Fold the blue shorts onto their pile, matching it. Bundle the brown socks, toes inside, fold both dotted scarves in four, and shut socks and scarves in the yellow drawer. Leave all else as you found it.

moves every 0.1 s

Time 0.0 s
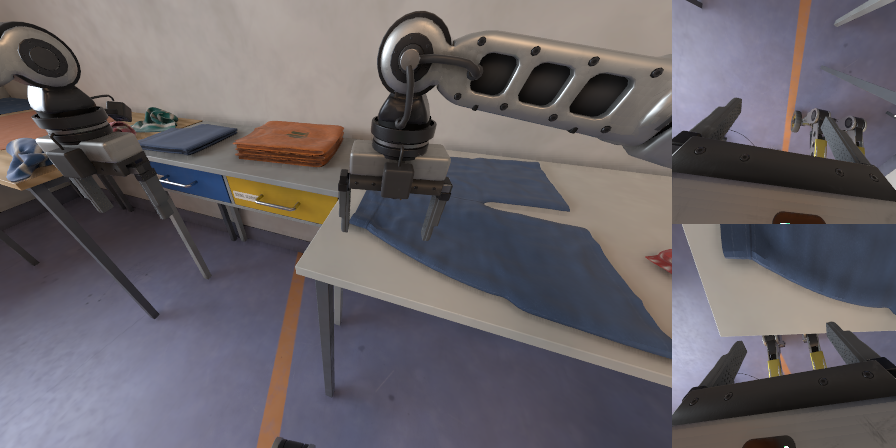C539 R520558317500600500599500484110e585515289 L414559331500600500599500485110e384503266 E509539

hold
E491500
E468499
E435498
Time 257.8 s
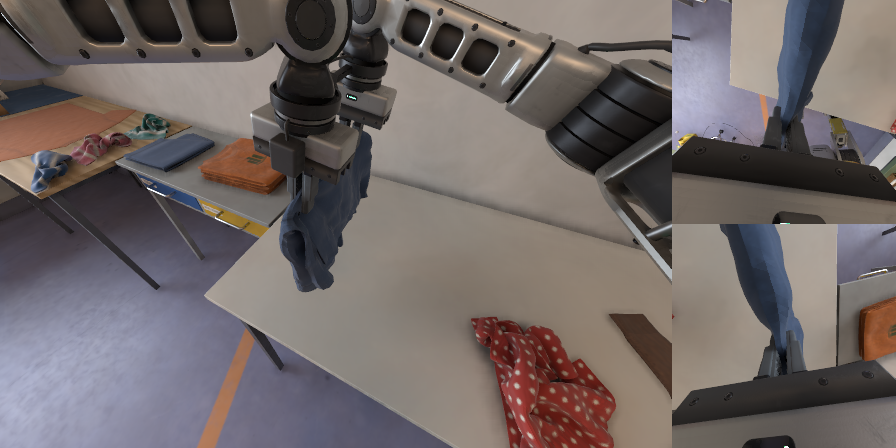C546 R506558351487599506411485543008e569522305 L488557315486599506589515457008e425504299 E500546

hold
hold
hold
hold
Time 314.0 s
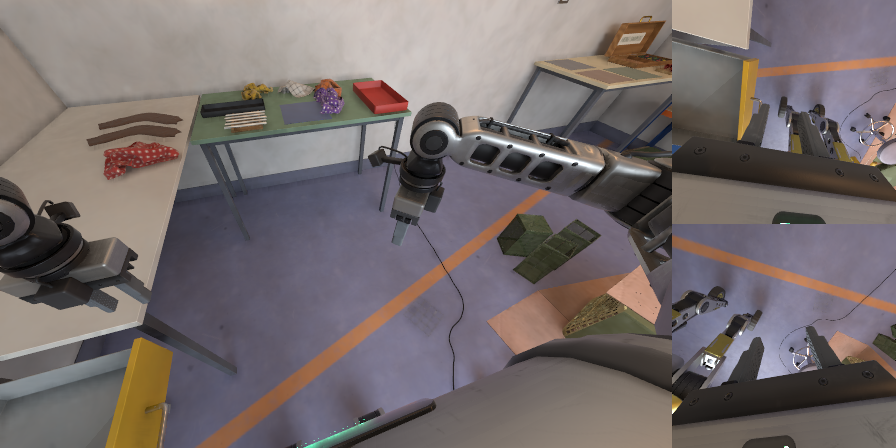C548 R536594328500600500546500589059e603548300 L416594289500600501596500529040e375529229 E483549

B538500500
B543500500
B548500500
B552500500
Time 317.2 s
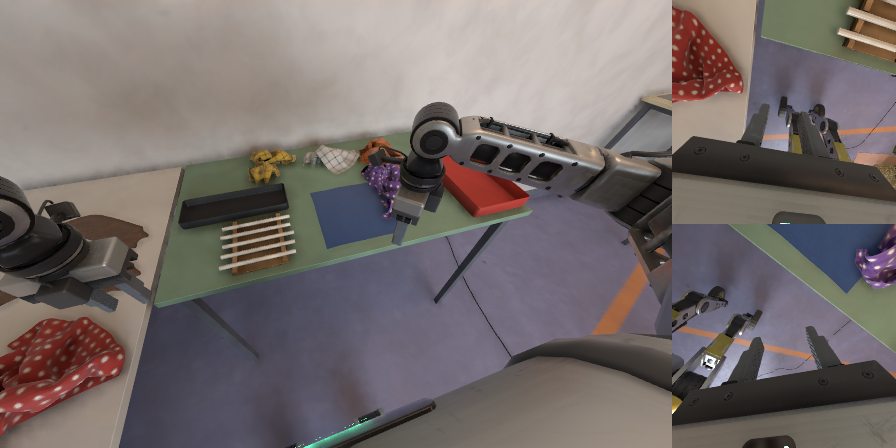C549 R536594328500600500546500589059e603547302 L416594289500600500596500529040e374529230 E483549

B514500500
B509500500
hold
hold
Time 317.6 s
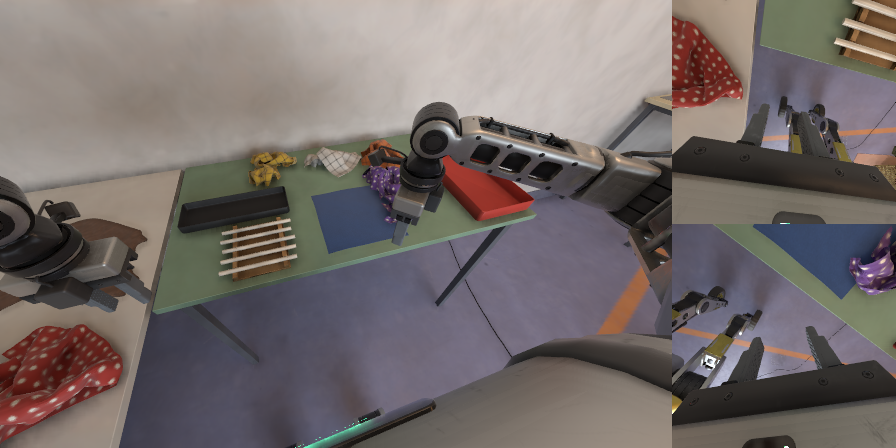C548 R536594328500600500546500589059e603547302 L416594289500600500596500529040e374529230 E483549

hold
R502501506500503500500
R503503514501506501497
R505504523502510502500
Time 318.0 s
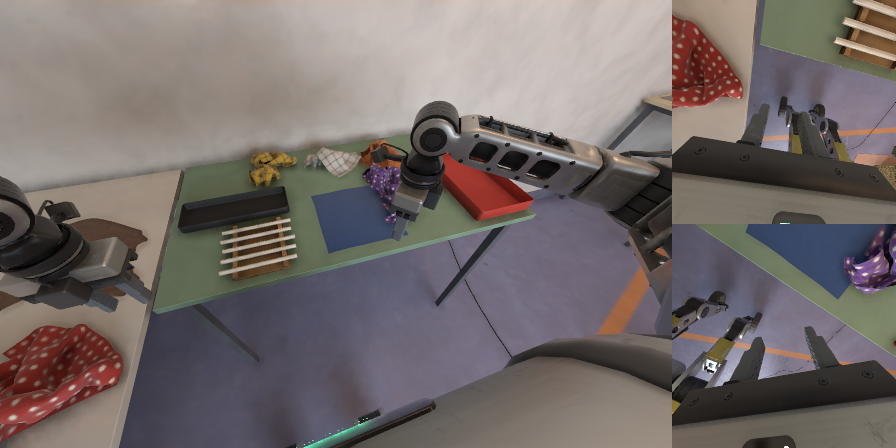C548 R537595332499600500551500586056e603548302 L416594289500600501596500529040e374529230 E483549

R508505530503513502500
R510507536503515502500
R510507539503517503495
R510507540503518503500
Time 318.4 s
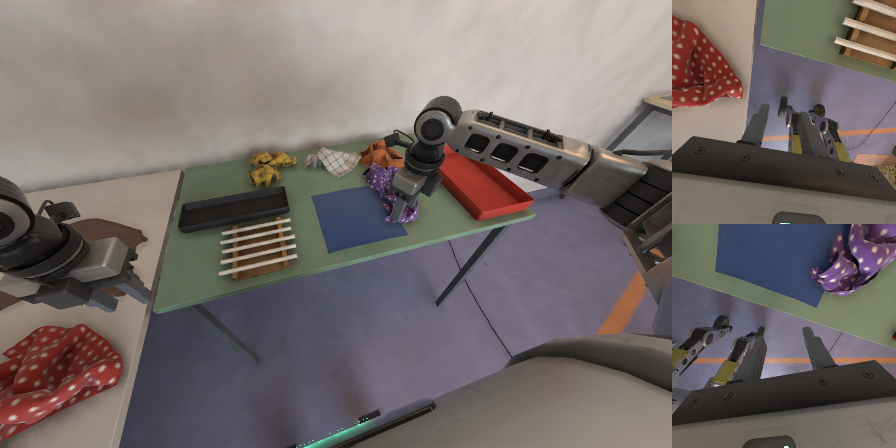C548 R541597347496600505570499571051e602548302 L416594289500600501596500529040e374529230 E483549

R510507540504518503497
R510507540504517503500
R510507539503517502500
R509506535503516502500
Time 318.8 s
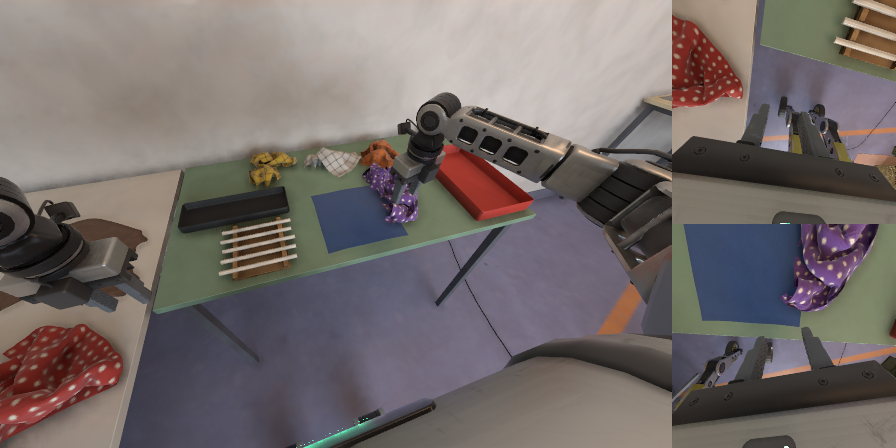C548 R545601364494599510586500551048e598550305 L416594289500600501596500529040e374529230 E483549

R507505530503513502497
R506504522502509501500
R504502514502506501500
R502501507
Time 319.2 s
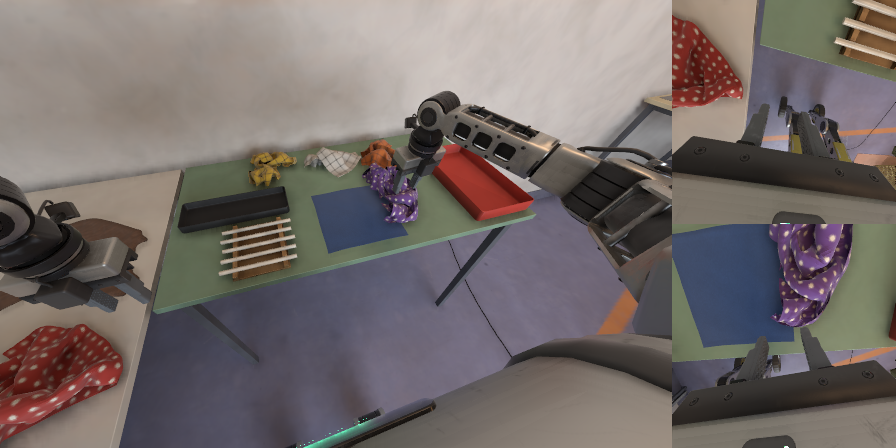C548 R548602373494599514592500540045e594551307 L416594289500600501596500529040e374529230 E483549

hold
R500500500500500500500
hold
R500500500
hold
R499500500
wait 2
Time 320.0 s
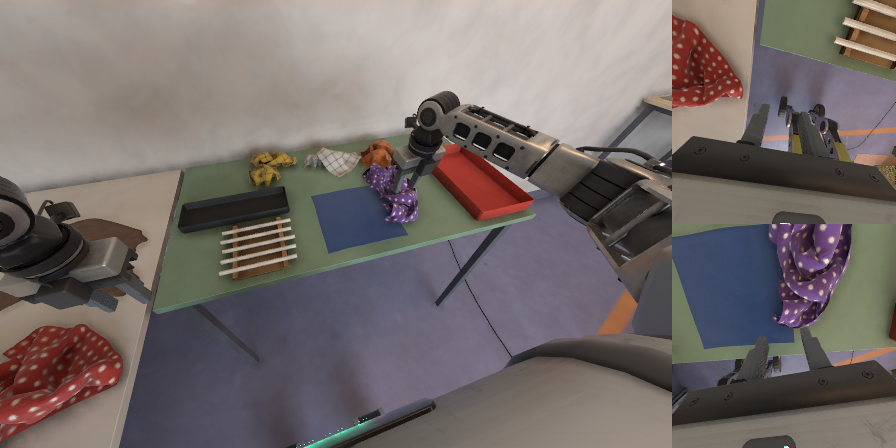C548 R548602373494599514592500540045e594551308 L416594289500600501596500529040e374529230 E483549

hold
R499500500500497499500
R498501500500494499500
R497503499499490499500
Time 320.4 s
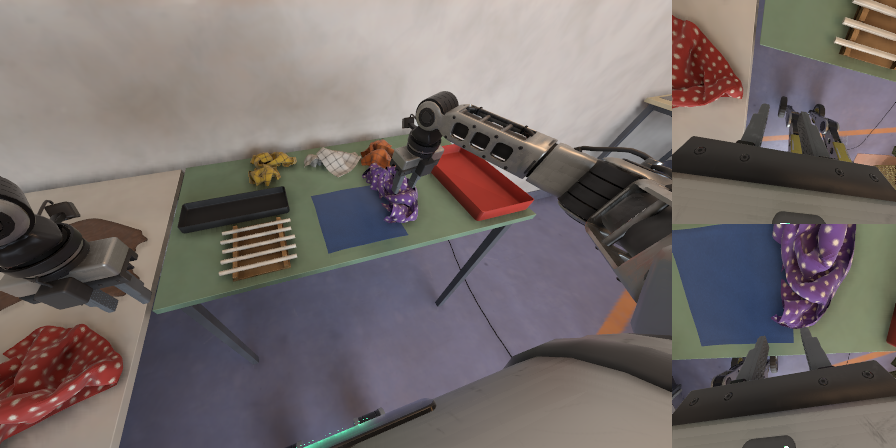C548 R547602373494599514590499543045e594551308 L416594289500600501596500529040e374529230 E483549

R497504498499487499500
R497504498499484498500
R496505498499482498503
R496506498499482498500
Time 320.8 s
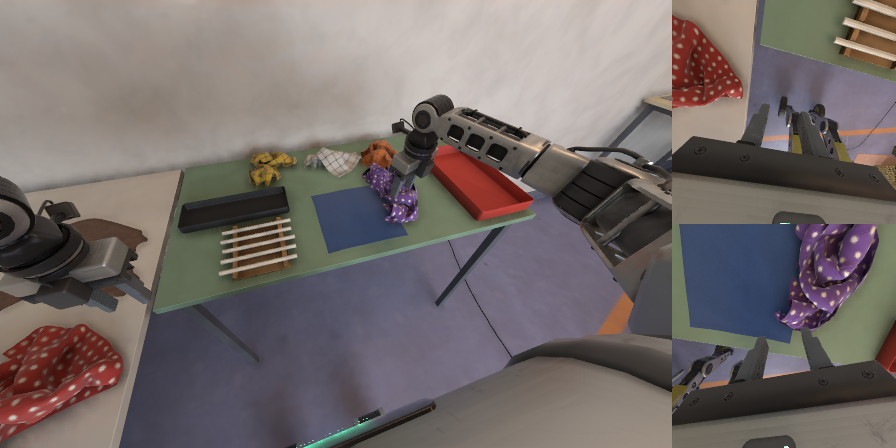C548 R545605372494599510575498566048e592552309 L416594289500600501596500529040e374529230 E483549

R496507498499482498500
R497507498499481498500e497498503
R497507498499481498500
R497507498499482498500
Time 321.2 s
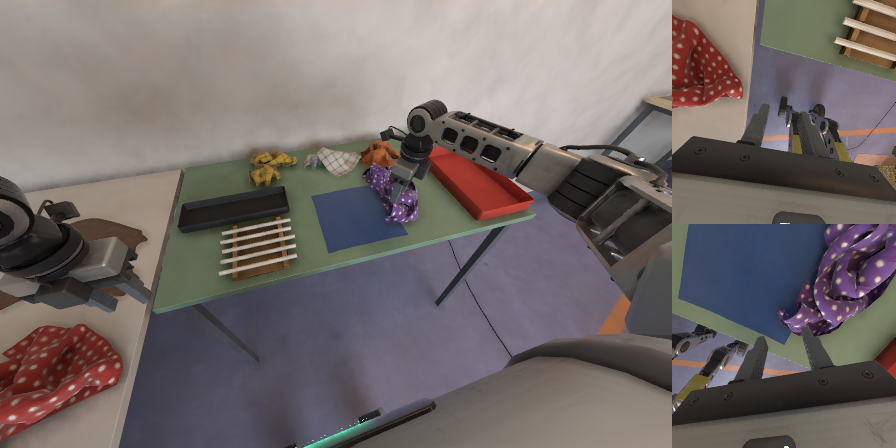C548 R544607371494600507554497584048e591551310 L416594289500600501596500529040e374529230 E483549

R497508498499482498500
R497508498499482498500
R497508498499482498500
R498509499499482498500
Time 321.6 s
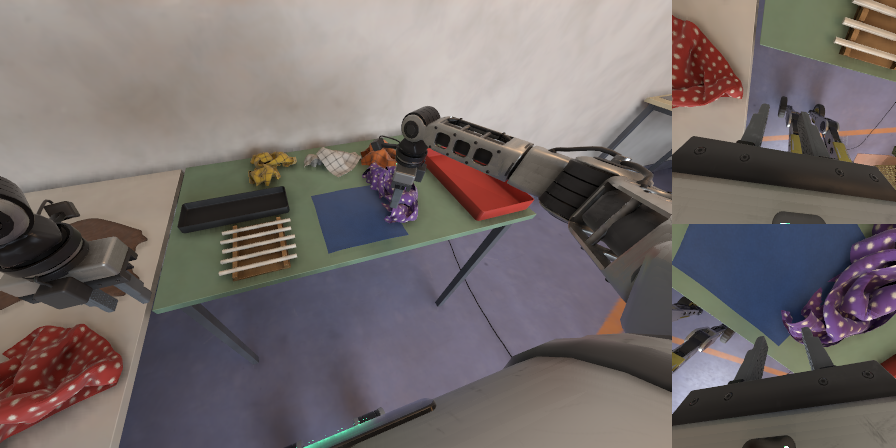C548 R543611370496600504529498596048e589552311 L416594289500600501596500529040e374529230 E483549

R498509499499482498500
R498509498499482498500
R498509499499482498503
R499510499499482498500
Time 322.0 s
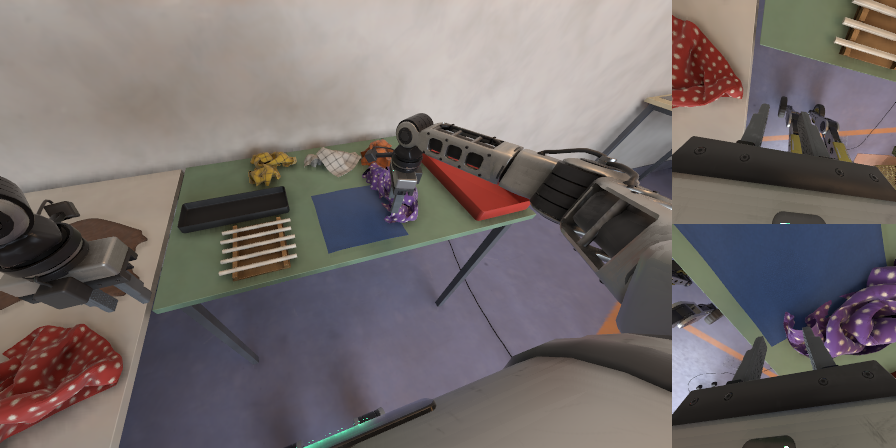C548 R542614370498600502506499600051e586553311 L416594289500600501596500529040e374529230 E483549

R499510499499482498500
R499510499499484498500
R499510500500487499500
R499512500500492500500
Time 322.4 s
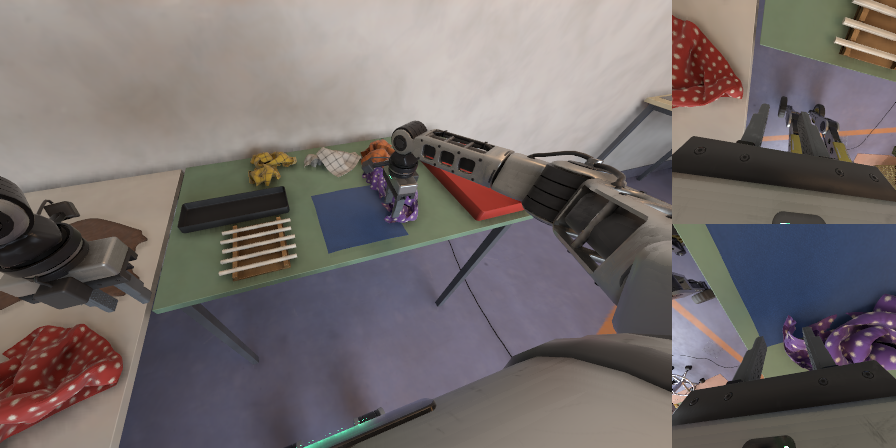C548 R542619370500600500480500598051e584555312 L416594289500600501596500529040e374529230 E483549

R499513499500495500500
R498513499500496500500
R499513500500496500500
R499512500500496500500
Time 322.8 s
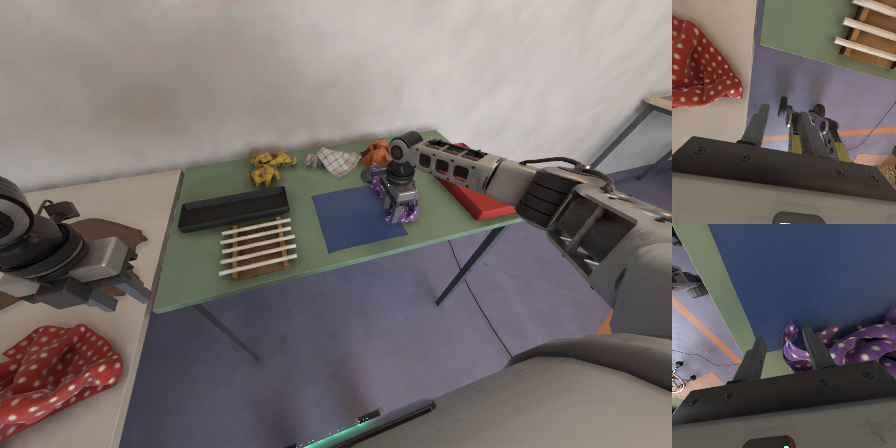C548 R541625370500600500474500597051e583557312 L416594289500600501596500529040e374529230 E483549

R499511500500497500500
R500509500
R500508500
R500508500
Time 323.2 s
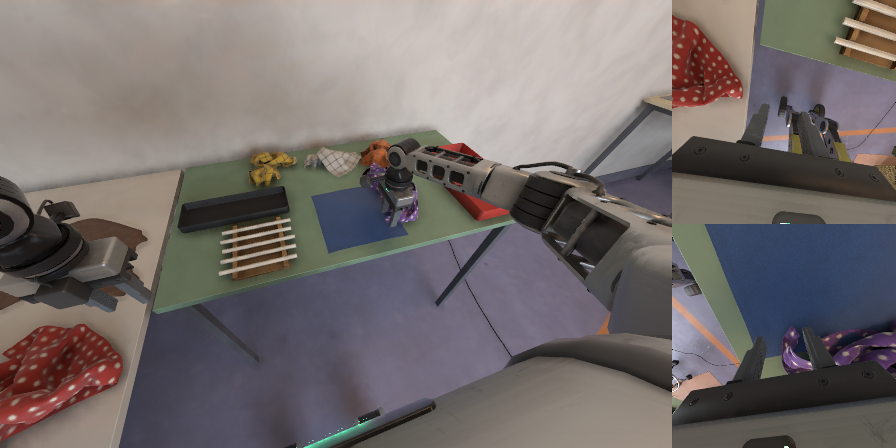C548 R541629369500600500472500596051e581558312 L416594289500600501596500529040e374529230 E483549

R500508500
R500507500
R500506500
R500504500
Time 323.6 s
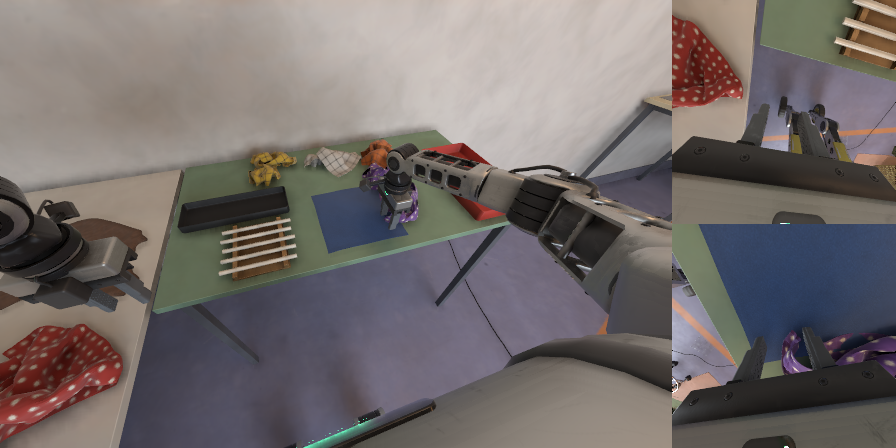C548 R541632370500600500472500596051e580560311 L416594289500600501596500529040e374529230 E483549

R500503500
R500502500
R500502500
hold
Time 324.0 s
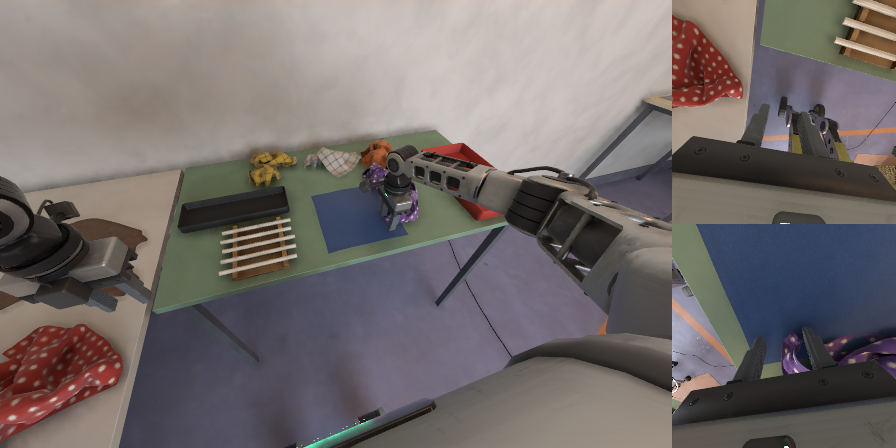C548 R541633370500600500472500596051e580560311 L416594289500600501596500529040e374529230 E483549

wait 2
R500501501
R501502502
R501503502
R501503503
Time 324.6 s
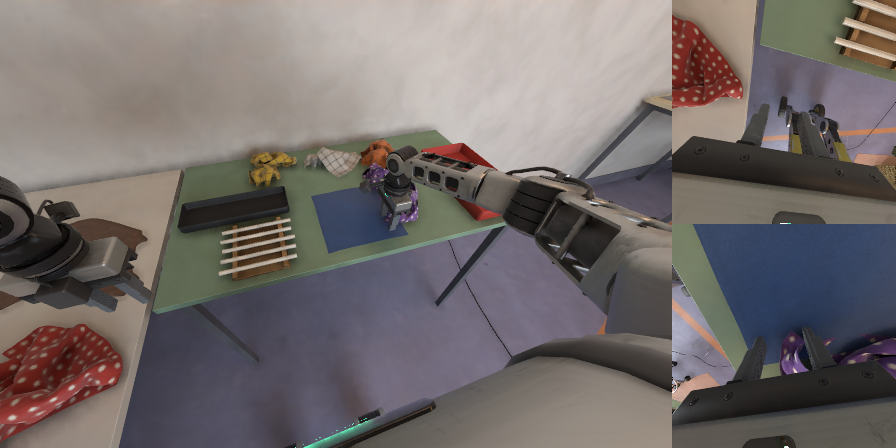C548 R541634370500600500472500596051e579560312 L416594289500600501596500529040e374529230 E483549

R501503503
R501502502
hold
hold
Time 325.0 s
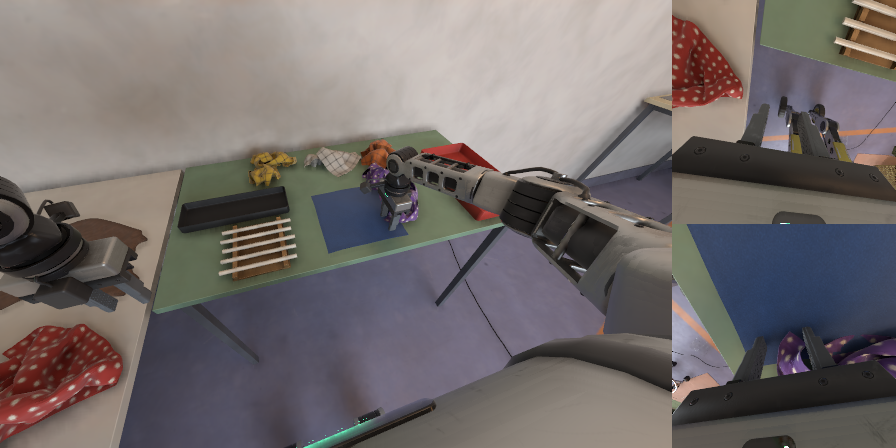C548 R542635371500600500472500596051e578561312 L416594289500600501596500529040e374529230 E483549

hold
R500500500500500500489
hold
hold
hold
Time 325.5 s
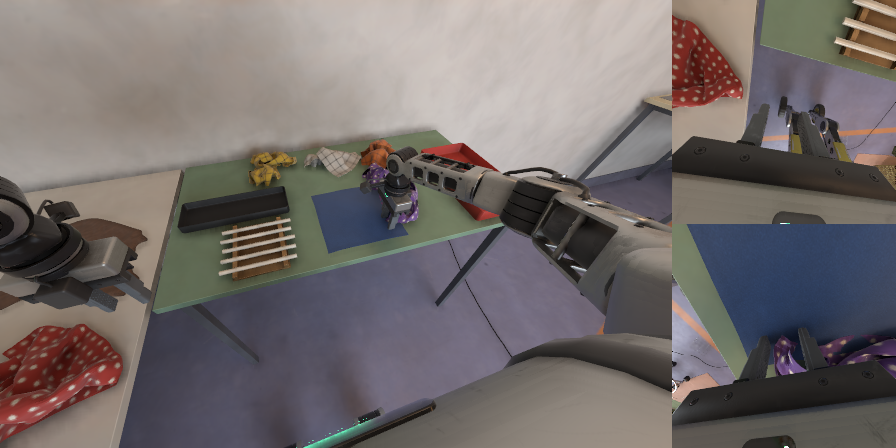C548 R542635371500600500472500596040e578561312 L416594289500600501596500529040e374529230 E483549

R500500500500500500490
hold
hold
hold
R500500500500500500490
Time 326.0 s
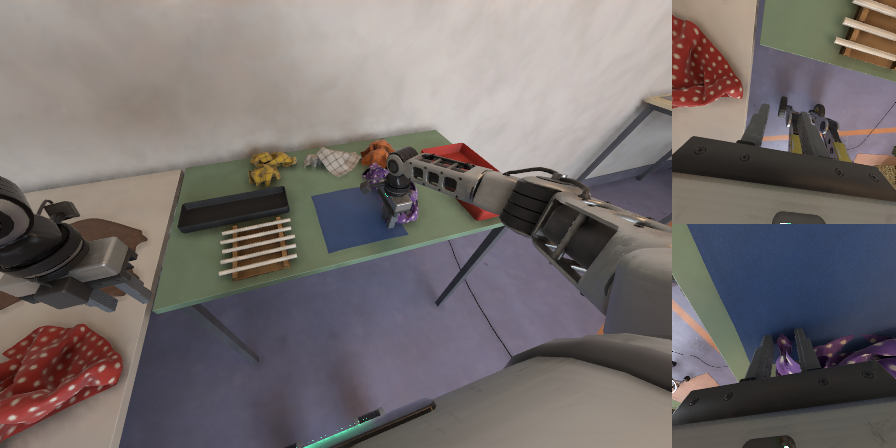C548 R542635371500600500472500596030e578561312 L416594289500600501596500529040e374529230 E483549

hold
hold
hold
R500500500500500500490
hold
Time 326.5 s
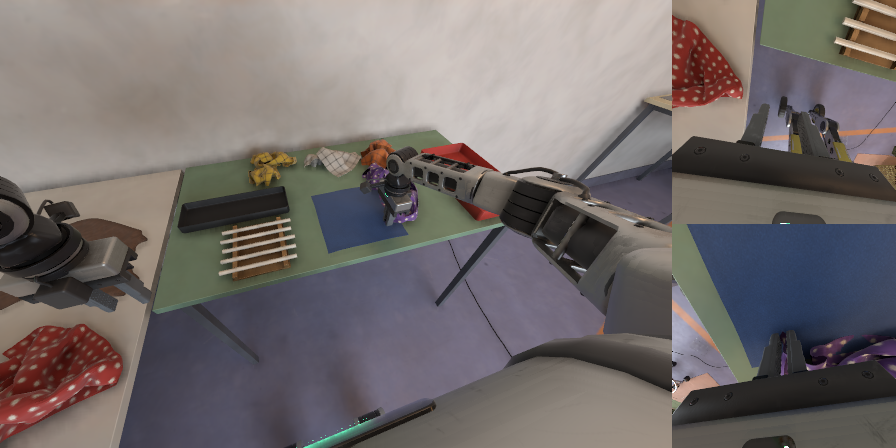C548 R542635371500600500472500596009e578561312 L416594289500600501596500529040e374529230 E483549

hold
hold
R500500500500500500495
R500500500500500500495
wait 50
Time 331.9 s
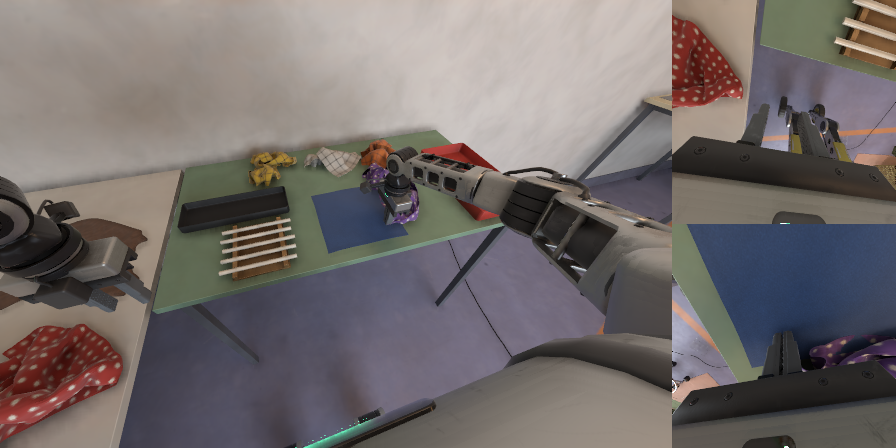C548 R542635371500600500472500596002e578561312 L416594289500600501596500529040e374529230 E483549

R500495501500501500500
R501488501500503500500e504492502
R502480502500505500500
R504474502500507500500
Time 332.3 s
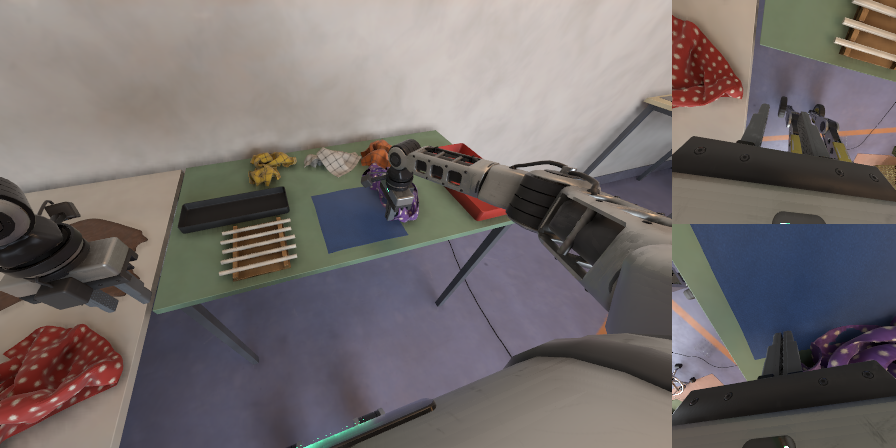C548 R542629372500600500478500597002e580558312 L416594289500600501596500529040e374529230 E483549

R503469503500508500500
R504467503500509500500
R503465504500510500500
R504466503500510500500
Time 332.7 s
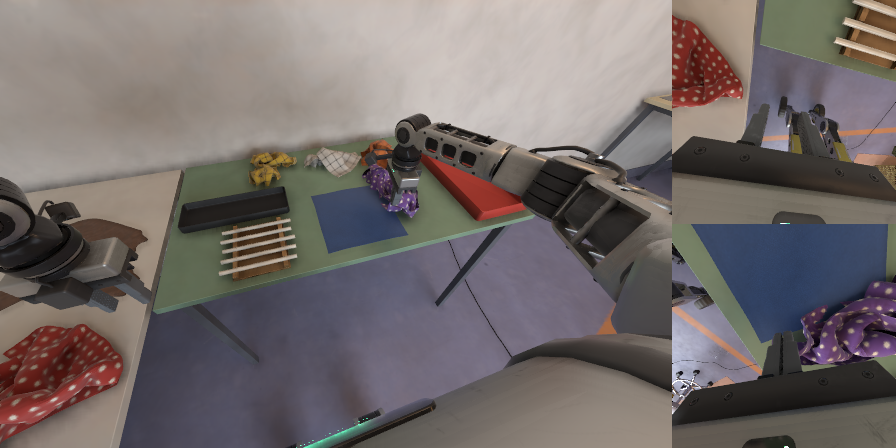C548 R544614373500600501492499600002e583553313 L416594289500600501596500529040e374530230 E483549

R503470503500508500500
R503475502499507500500
R502482502499505500500
R501487501500503500500
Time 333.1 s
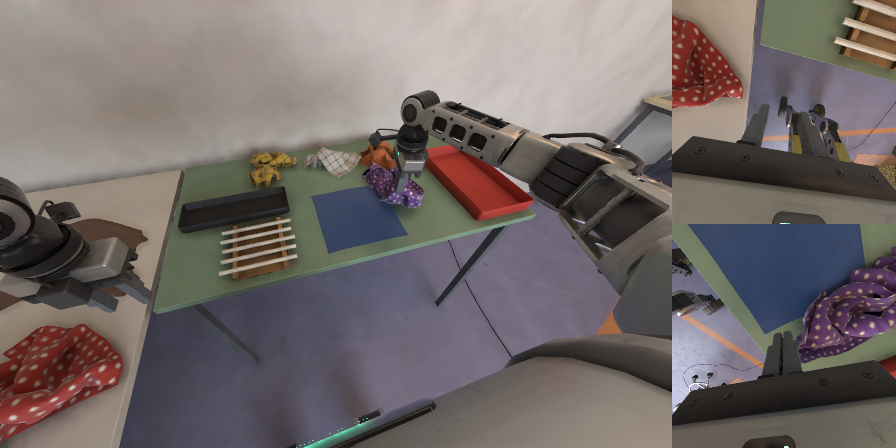C548 R545604374500600500501500600002e585549314 L416594289500600501596500529040e374530230 E483549

R501494500
hold
hold
hold
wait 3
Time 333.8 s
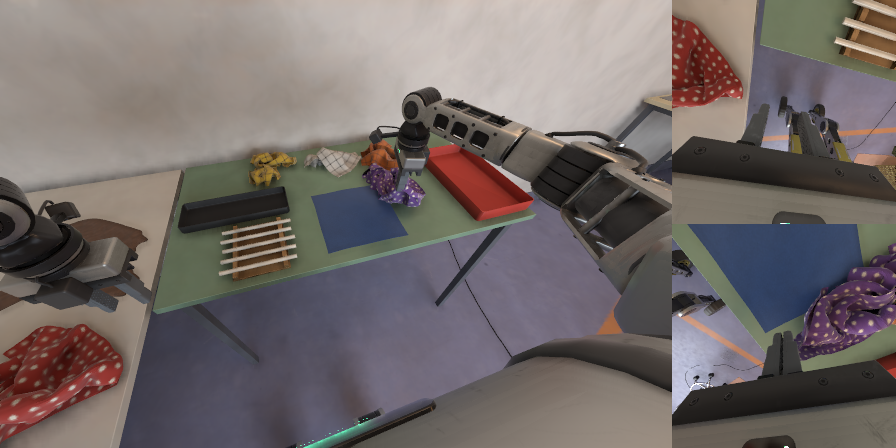C548 R545603374500600500501500600002e585549314 L416594289500600501596500529040e374529230 E483549

R499495502500503501500
R499488504501506503500
R499480507502509505500
R499474508502511506500
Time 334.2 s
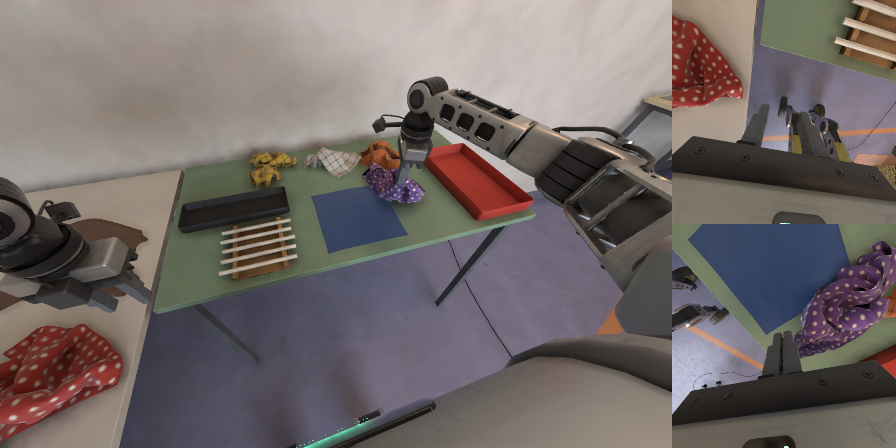C548 R545597376495600502511498599002e586547314 L416594289500600501596500529040e374530230 E483549

R498469509502513508500e506488500
R497466509503515509500
R497464508503516509500
R497463507503515508500
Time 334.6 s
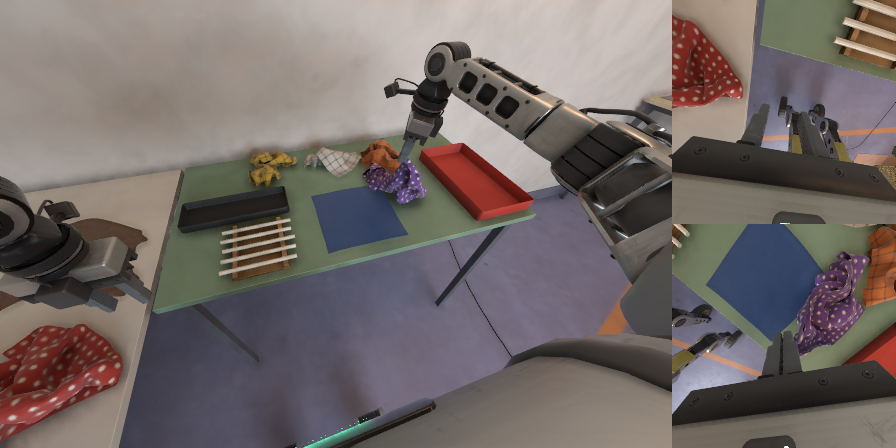C548 R543582379483598509533497594002e588542314 L416594289500600501596500529040e374529230 E483549

R498463506503515508500
R498463505503515509500
R498463503503515509500
R498462503503515509500
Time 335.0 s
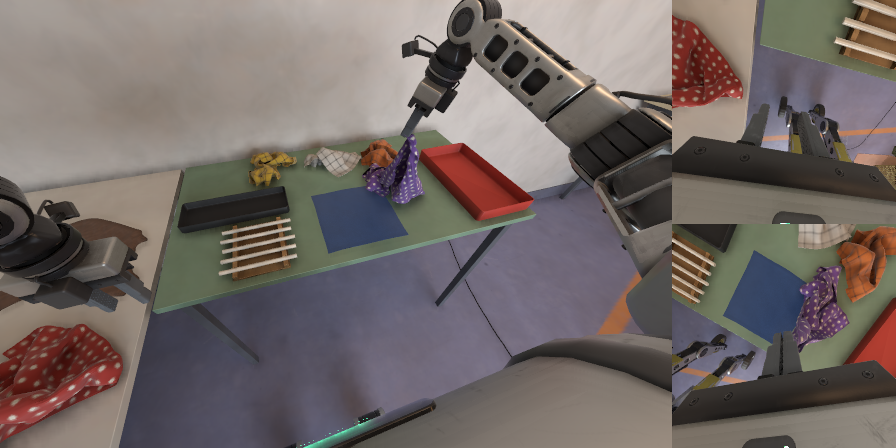C548 R542566381474595518554499584002e591539313 L416594289500600501596500529040e374529230 E483549

R498462503506514509500
R498461502509512508500
R498460501510511508500e513489493
R496459500510511509500
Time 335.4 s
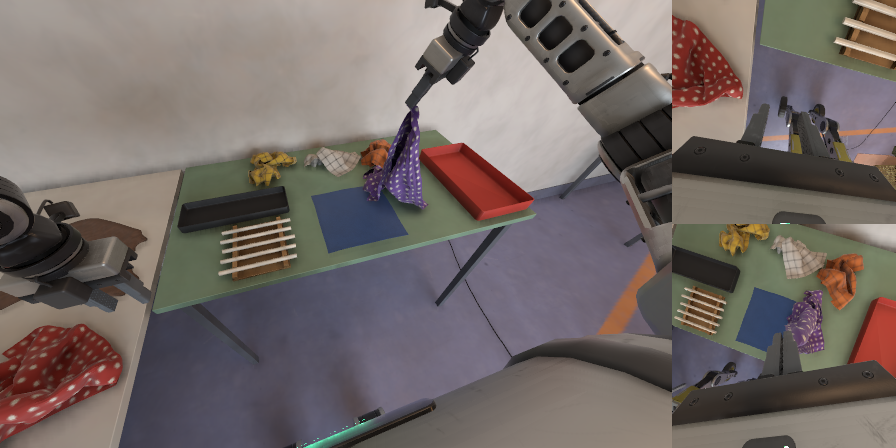C548 R542549382467587535569497573002e595535310 L416593289500600501596500529040e374529230 E483549

R496460499510512509500
R496459498511512508500
R495458496511512508500
R495457495510512509500
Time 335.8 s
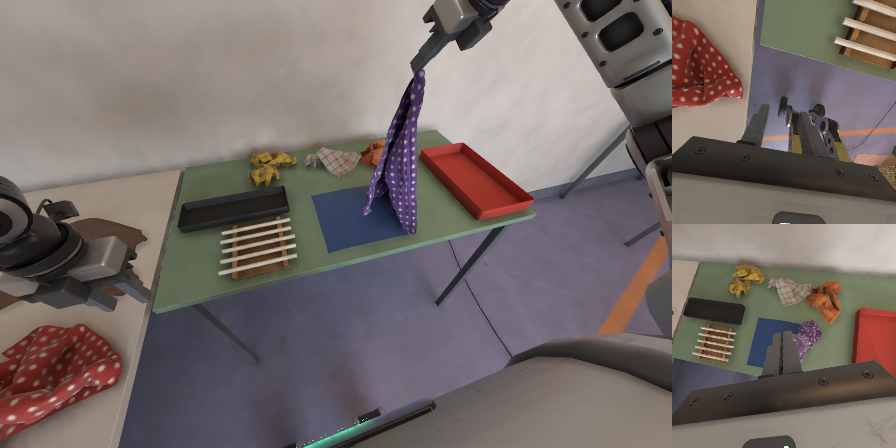C548 R540531381465576555581496558002e599531308 L416593289500600501596500529040e374529230 E483549

R495457494510511509500
R495458493510511508500
R496462493509510507500
R496468493508508506500
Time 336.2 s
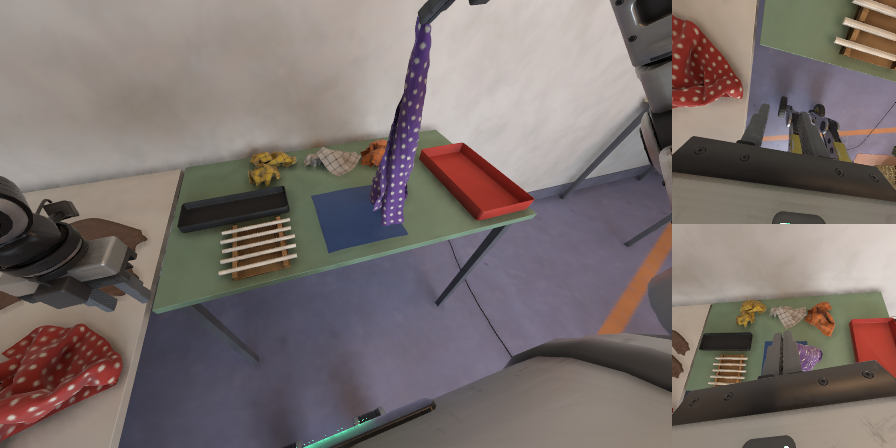C548 R538513378466563570590498544002e599528308 L416593289500600501596500529040e374529230 E483549

R497476495506506505500
R498484496504504503500
R499492498
R500497500500501500500
